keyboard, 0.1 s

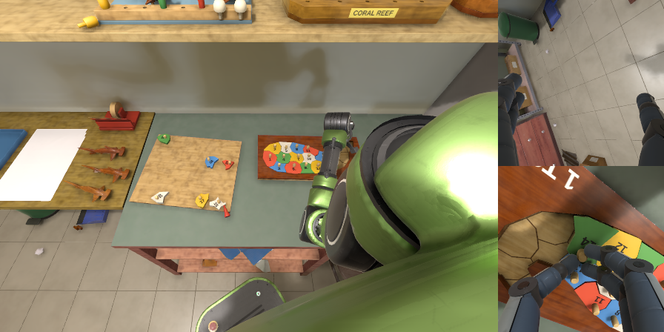R 344 760 558, -2 100 -6, -80 -5 -60, 3, tips 0 -10 146, 12 12 147, -12 7 146. L -530 817 -216, -43 80 43, 68 60 -42, 126, tips 0 75 145, 12 -74 147, -12 -74 147. Base. Head -32 56. Camera 819, 0 83 56, 100 0 0

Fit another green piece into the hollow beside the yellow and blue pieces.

R> f2 x3
